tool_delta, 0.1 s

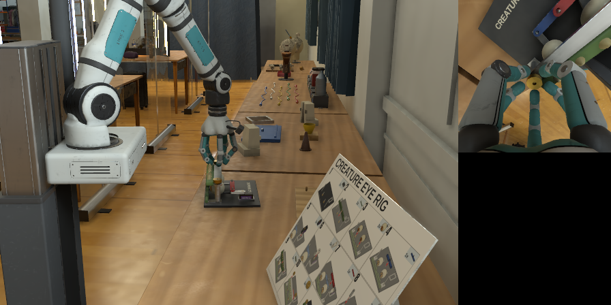R -38 463 1595, -1 100 0, -99 -1 14, 33, tips 0 -24 146, 24 -8 146, 14 20 146, -15 20 146, -23 -7 146. Base. Camera 551, 0 26 96, 100 0 0

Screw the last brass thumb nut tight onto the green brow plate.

R500500500500500448494t500504500i496502500m498497500r502497500l504501500 B500500500
